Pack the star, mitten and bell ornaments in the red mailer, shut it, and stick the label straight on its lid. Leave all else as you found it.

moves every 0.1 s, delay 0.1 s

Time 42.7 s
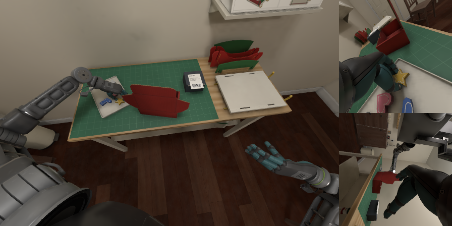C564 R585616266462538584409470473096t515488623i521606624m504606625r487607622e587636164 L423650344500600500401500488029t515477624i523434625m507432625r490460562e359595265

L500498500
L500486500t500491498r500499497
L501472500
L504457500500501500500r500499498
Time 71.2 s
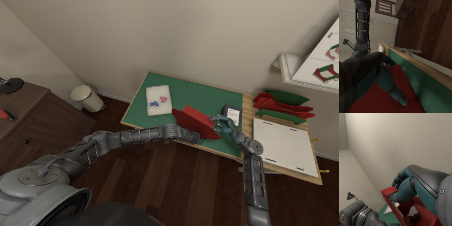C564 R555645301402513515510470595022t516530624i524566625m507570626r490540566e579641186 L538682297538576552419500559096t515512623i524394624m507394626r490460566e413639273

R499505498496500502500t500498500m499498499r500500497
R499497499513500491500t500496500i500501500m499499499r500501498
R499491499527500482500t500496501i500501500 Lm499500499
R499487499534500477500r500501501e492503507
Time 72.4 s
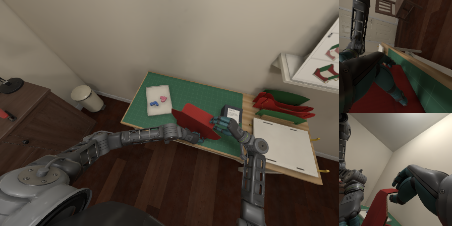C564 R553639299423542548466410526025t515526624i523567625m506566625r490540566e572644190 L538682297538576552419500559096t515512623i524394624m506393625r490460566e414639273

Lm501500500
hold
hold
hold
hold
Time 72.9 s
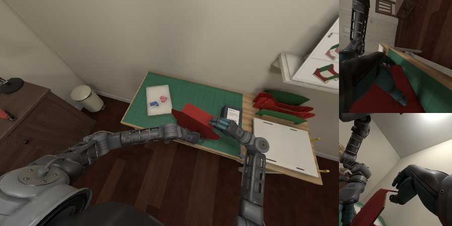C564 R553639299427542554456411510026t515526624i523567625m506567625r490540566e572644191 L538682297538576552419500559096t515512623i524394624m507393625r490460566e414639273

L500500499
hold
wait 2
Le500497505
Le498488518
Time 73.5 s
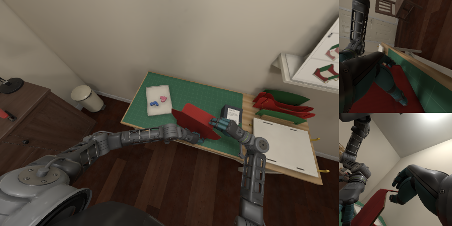C564 R553639299427542554456411510026t515526624i523567625m506567625r490540566e572644191 L538682297538576552419500559096t515512623i524394624m507393625r490460566e414639273

Le498480529
L500499501e499477532
Le501477530
L500500499499501500500e503476527
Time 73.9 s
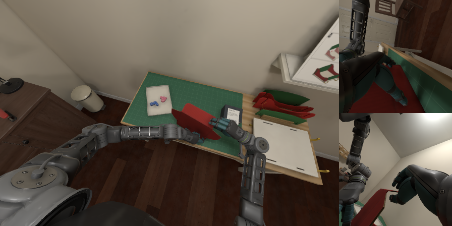C564 R553639299427542554456411510026t515526624i523567625m506567625r490540566e572644191 L538682297538576553419500559096t515512623i524394624m507393625r490460566e413632283

Le504476525
Le506476524
Le507477522
Le508477520
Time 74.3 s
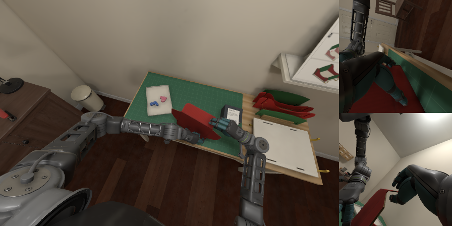C564 R553639299427542554456411510026t515526624i523567625m506567625r490540566e572644191 L538682297538577552419500559096t515512623i524394624m507393625r490460566e414622294

Le510477518
Le510477517
R505499496500501500500t500489500i500511500m500511500 L496498497t500490501i500511501m500512500e505481513
R516497488501502499500t500477500i500523500m500521500 L488492491500501500500t500488501i500512501m500513500
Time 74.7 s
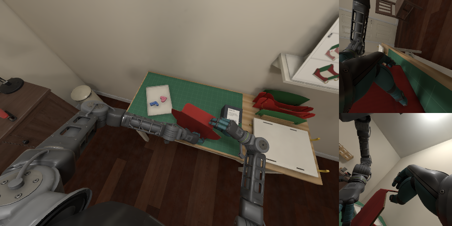C564 R553639299427542554456411510026t515526624i523567625m506567625r490540566e572644191 L538682297538576552419500559096t515512623i524394624m507393625r490460566e418613302

R523496478495505497500m500521500 L477487486497498500500t500487501i500512500m500513500
R524497471484509494500 L468484486492490499500t500497501i500499500m500500501
R521499469474513491500 L464484490487481498500t500502500i500503500m500504500
R516501471469516490500 L466487496484474497500t500501500m500503500
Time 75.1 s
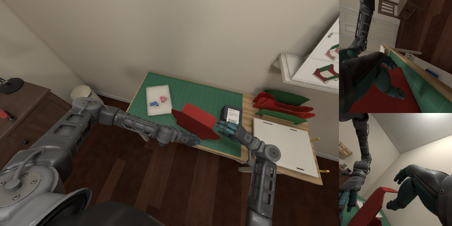C564 R562638291433551555453414522069t515505624i523589625m506589625r490540566e576643181 L529677292536579550416504554078t515500625i524407625m507407625r490460566e409610301

R512503475468519492500 L469489502483470496500
R510504477469523495500 L470490505483469494500t500496500e468508475
R510505478471527498500 L471490506484469492500t500496500e469505476
R509505479474530501500 L472490508485469490500t500499500i500501500m500501500e471504476
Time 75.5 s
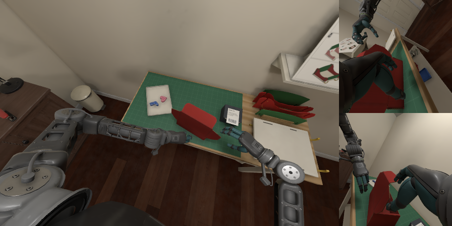C564 R568641279455580539457442569072t515503624i523590625m506590625r490540566e588634160 L514672292522589541402518513075t515500625i524410625m507410625r490460566e393614291

R509505481478532503500e506483471 L474491510485470488500t500495500i500504500m500504500r500500498
R508505483481534504500e491497479 L475491511486470486500t500499500i500501500m500501500r501500500
R507506485484536505500e478511486 L475491513487470485500i500499500m500499500r500500501
R507507486487538506500e467521492 L477491515488471484500
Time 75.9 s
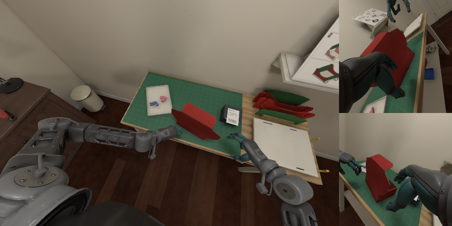C564 R573643271468591527498470595072t515503624i523590625m506590625r490540566e591626147 L503668295521593530412532464069t515496625i524412625m507412625r490460565e382615281

R508508487490539506500e459527497 L479491518489471482500
R507508489494539506500e452529501 L481491521490472480500
R505510491498539506500 L482492523491472479500
R504510493502539506500 L483492525492473478500
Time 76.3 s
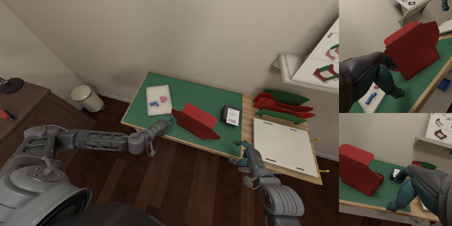C564 R576646265476592530552486584072t515503624i523590625m506590625r490540566e575636145 L494664303534590526446541427071t515496625i524410625m507410625r490460566e374615272

R502511496507539505500 L485492527494474476500e497507485
R501512499512537502500e431513501 L486492530495475475500
R500513502518534499500e451502493 L488493531497476474500
R499514504523530496500e474496488 L490494532499478473500
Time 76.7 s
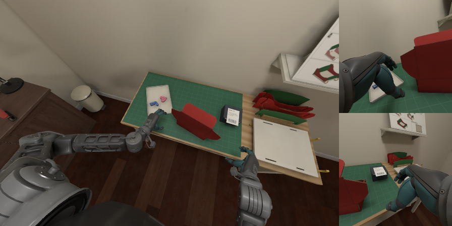C564 R579649264492587549590485542072t515503624i523590625m506590625r490540566e548645145 L488660315552578535494544410071t515496625i524410625m507410625r490460566e373617266

R499514507527525494500e487496490 L493494533500480473500
R499512511530519492500e483499498 L496493534501483474500
R499510515528514492500e480503508 L501494533502486477500
R499508521519508494500e499508519 L509496526502491485500
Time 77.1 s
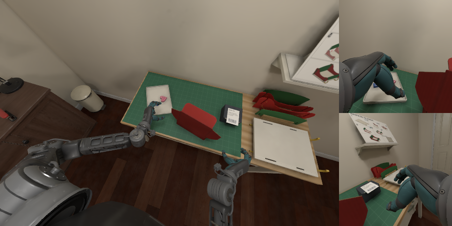C564 R580653268521561576596471497072t515503624i523590625m506590625r490540566e539644142 L485656330565555552536537415071t515496625i524410625m507410625r490460566e377626259

R503503524511504496500e519510523 L515498518501495493500
R505499517e518507516 L512499510
L505500502
hold
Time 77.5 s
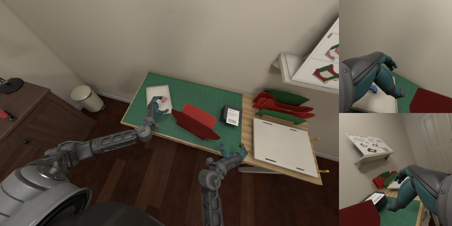C564 R581654276531544584593467484072t515503624i523590625m506590625r490540566e541647150 L490655339567544559549533419071t515496625i524410625m507410625r490460566e385633259

hold
R502499509e510502508 L508500504
R502499517e518505517 L515500507
R502499521e513506520 L520499508
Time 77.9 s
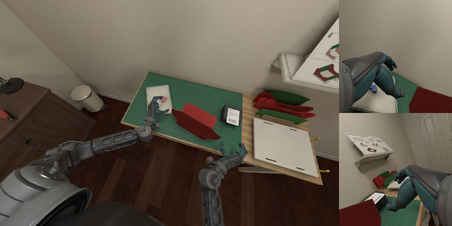C564 R580655278530544584593467484072t515503624i523590625m506590625r490540566e543647151 L490655339567545559549533419071t515496625i524410625m507410625r490460566e387634259

R500499521e505505520 L519500507
R499500521e508504521 L518500507
R500500521e515503521 L517500508
R501500521500499500500e512503520 L519500509500501499500
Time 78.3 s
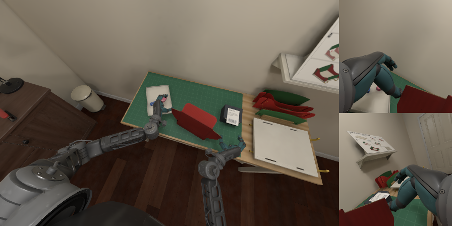C564 R581654286531544584593467484069t514506625i523590625m506590625r490540566e548649160 L498655342567545559549533419069t514494625i524410625m507410625r490460566e394637262

R501501522501499501500t503493500e506503520 L520501508t503506499
R500501522501499501500t504491499e508502521 L520501507499501499500t505508499
R501501521500498501500t504490499e508501520 L520501507499502499500t504509499
R500501520501496502500t503492499e506500515 L520501505498504498500t503509499
